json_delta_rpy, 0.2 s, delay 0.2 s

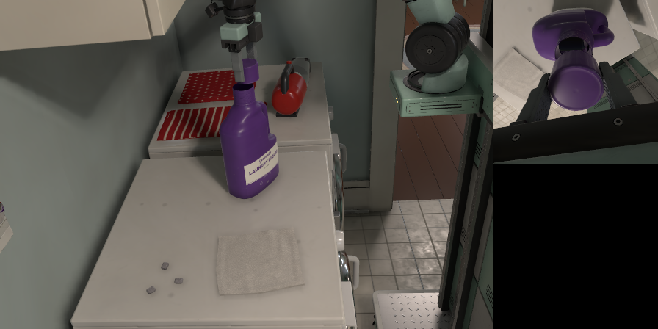R 667 -49 324, 0 0 -100, -39 -92 0, 56. Camera 537 1029 779, 12 -83 -55, -99 -7 -11

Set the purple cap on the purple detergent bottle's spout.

{"arm": {"position": {"x": 5.5, "y": -2.4, "z": -5.9}, "grip": 0.42}}
